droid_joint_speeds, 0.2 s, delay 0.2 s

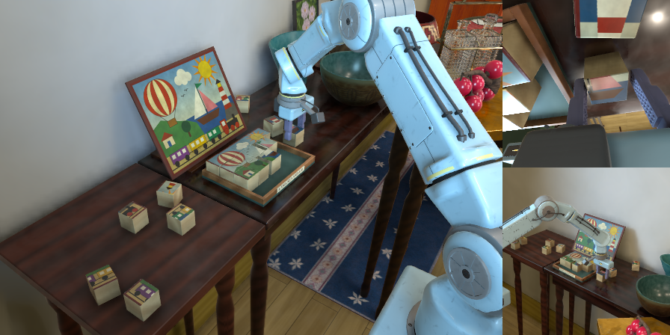R joints 32 52 -1 77 -15 60 -47, 577 -337 34, -1 1 -100, -5 -100 -1, 48. Torso joints 540. Base. Camera 104 513 595, 47 -68 -57, -82 -58 1

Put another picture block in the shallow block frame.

[0.00, 0.01, 0.00, -0.02, 0.00, 0.01, -0.01, 0.88, 0.000, 0.000, 0.000, 0.00]
